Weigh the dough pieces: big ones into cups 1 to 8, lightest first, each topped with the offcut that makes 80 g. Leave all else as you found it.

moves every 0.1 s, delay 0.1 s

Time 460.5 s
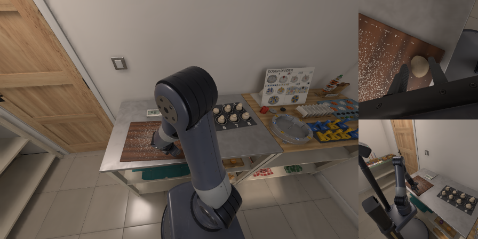C549 R496670334529592527569499428040e505538294 E490548

R501507500
R501502500500500501497
hold
R501500500500500500497
hold
R501500500500500500497
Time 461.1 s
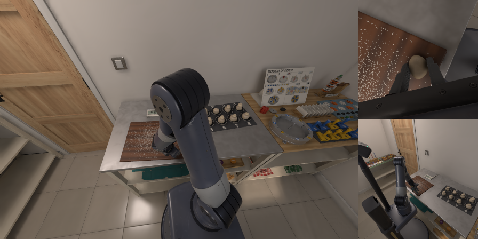C549 R496673334528592527569500428034e502540297 E490548

R501500500500500500497
R501500500500500500497
R501500499500500500497
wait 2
R501500500
R501498500
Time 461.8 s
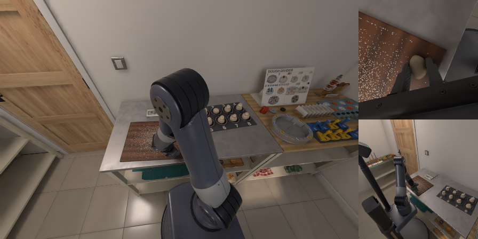C549 R496673334528592527569500428031e502540297 E490548

R500486502
R499473506500499500500
R495465518500497500500
R491466530500494500500
R488476535500488500500
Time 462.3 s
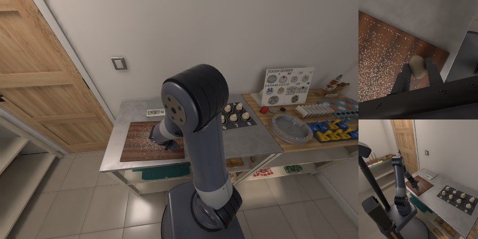C549 R494661340527592528572500430031e508536292 E490548

R487486537500483500500
R488494535500481500500
R489497532500481500500
R489499531501482500500
R489500531501482500500
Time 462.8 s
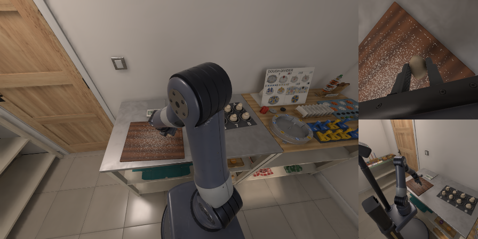C549 R487656358517592534590500456031e510536295 E490548

R488499531500481500500
R488499530500481500500
R488499530500481500500
R489500530500481500500
R489500530500481501500
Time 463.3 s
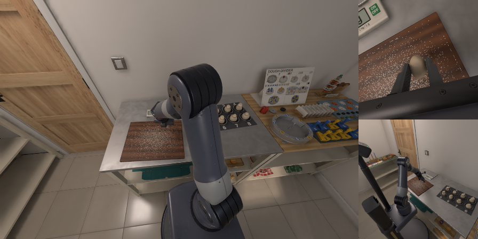C549 R480656376504592538600500490031e509540303 E490548

R489499530500481501500
R489499530500481500500
R488499529501481500500
R488499529501480500500
R489499529500480500500
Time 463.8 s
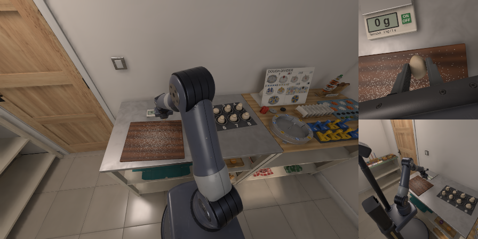C549 R473656392490592538597500526031e509546313 E490548

R489500529500481500500
R488499528500481500500
R489499528500481500500
R489499528500481500500
R489499529501481501500
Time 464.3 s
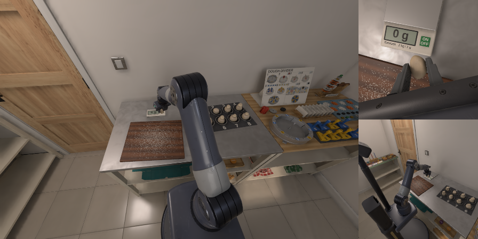C549 R466656408478592531581500558031e508555324 E490548

R489499529501481501500
R489500530500481500500
R488501532500482500500
R488504534501486500500
R488507535501491500500
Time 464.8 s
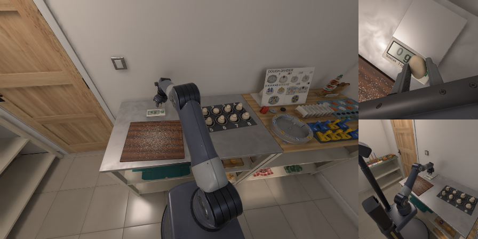C549 R459657426468592521557500582031e507571337 E490548

R490512529500495500500
R493517520
R497513511501500501500
hold
R501498501
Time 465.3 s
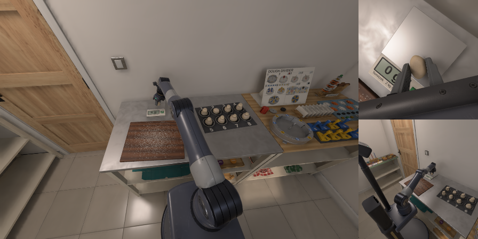C549 R455664437467592519551501586031e504596347 E490548

R501498500
hold
R501502499
R501507499
R500510499
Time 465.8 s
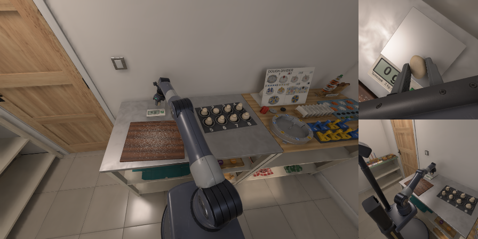C549 R455666437466592520551500586031e504597348 E490548

R500509499
R501505499
R501502500501500500514
R501500500
R501500499500500500500
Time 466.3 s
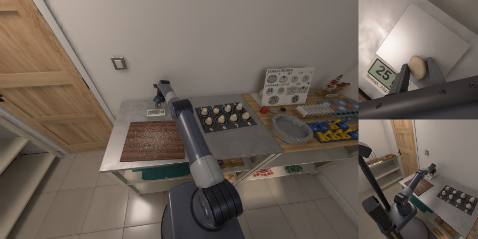C549 R455669437466592520551500586040e504598348 E490548

hold
hold
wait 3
R501498498
hold
hold
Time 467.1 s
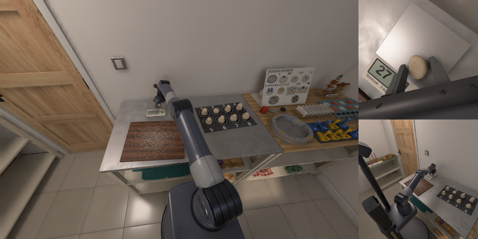C549 R455669437467592520551500586045e504598348 E490548

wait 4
R501499499500500500497
hold
R501500499500500500497
hold
R501499499500500500497
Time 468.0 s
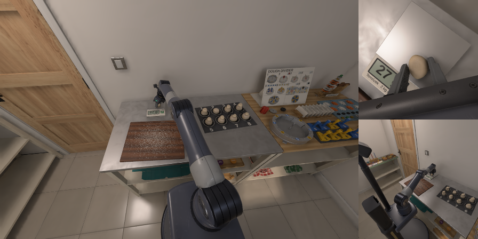C549 R455669437467592520551500586039e504598348 E490548

hold
R501499499500500500497
hold
R501499499500500501497
hold
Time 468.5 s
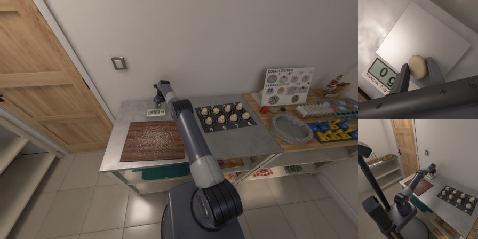C549 R455669437467592520551500586035e504598348 E490548

R501498499500500500497
R501498499500500500497
hold
R501499499
hold
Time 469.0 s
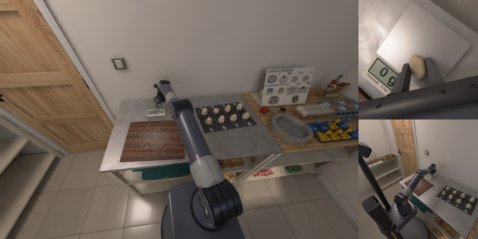C549 R455669437466592520551500586031e504598348 E490548

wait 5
R504486499
R509474498
R524470497501502500500
R538475496500504500500
R547482495500509500500
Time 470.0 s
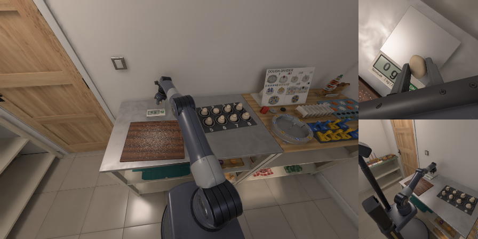C549 R460661437467592520552500585031e507589346 E490548

R550491495500514500500
R550496495500516500500
R549498496500517500500
R548499496500518500500
R548499496500519499500
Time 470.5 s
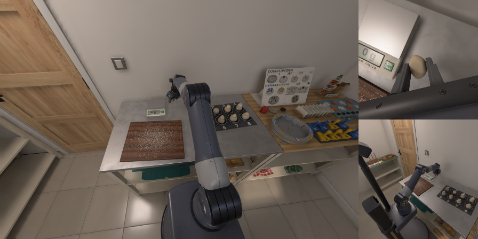C549 R486656435472592528572500570031e519572341 E490548

R548499496500518499500
R549499495500518500500
R548499495500518500500
R548499495500518500500
R548499496500518500500
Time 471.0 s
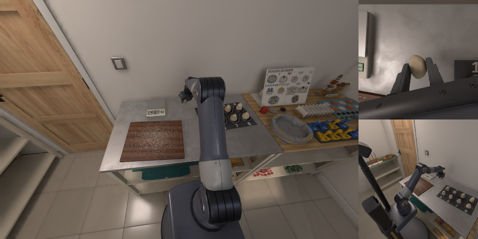C549 R512656433484592536591500541031e528564337 E490548

R549499495500518500500
R549499495500519499500
R549499495500519499500
R547500495500518500500
R548499494500518500500
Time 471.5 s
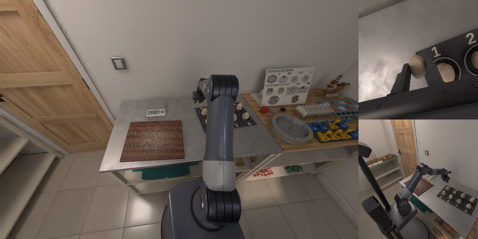C549 R539656431497592539600500507031e537560334 E490548

R549499493500517500500
R550501493500516500500
R549504494500512500500
R545506495500507499500
R534510496
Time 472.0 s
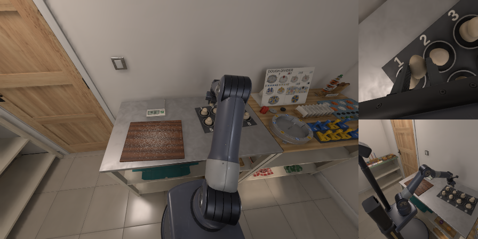C549 R566657429508592538597501477031e547561334 E490548

R522513496
R510509498500500500500
hold
hold
hold
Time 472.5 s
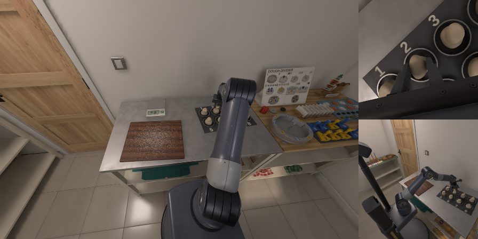C549 R576662428510592538597500475031e553564335 E490548

hold
hold
R499499499
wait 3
R500507499
R499514499
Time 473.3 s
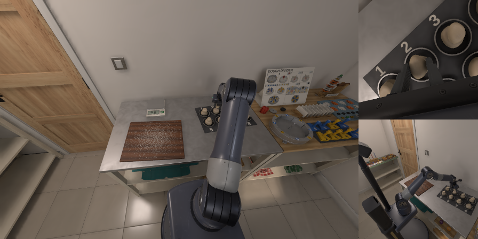C549 R576662428510592538597500475031e552564335 E490548

R499516498
R500511499
R500506499
R500503499500500500511
hold
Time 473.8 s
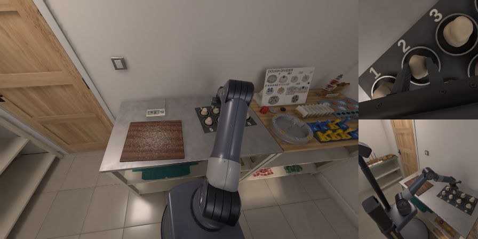C549 R576668428510592538597500475031e553567337 E490548

hold
hold
hold
hold
R500485499
R497471498
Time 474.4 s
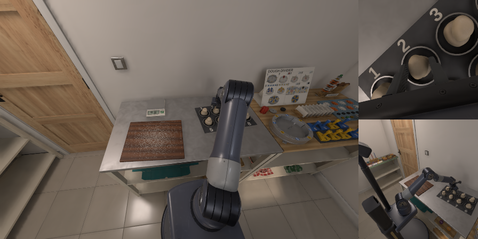C549 R576668428510592537597500475042e553568337 E490548

R482467498
R465472498500499500460
R452481498498496500460
R447489497497493500460
R445496497496490500466
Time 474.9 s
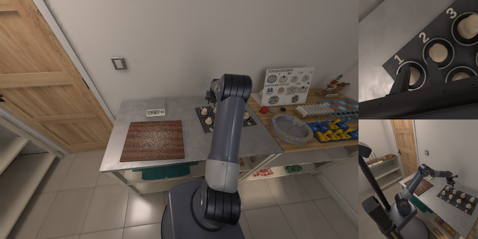C549 R559655427508593536598500479029e545559332 E490548

R444498497495488500500
R445499498495488500500
R444500497495487500500
R445500496495487500500
R445499497495488500500
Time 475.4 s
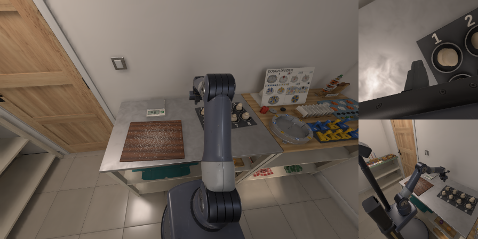C549 R529654425502596529600498502000e533559333 E490548

R446499497495488500500
R446500496495488500500
R446500496496487500500
R445499496496487500500
R445500497495488500500
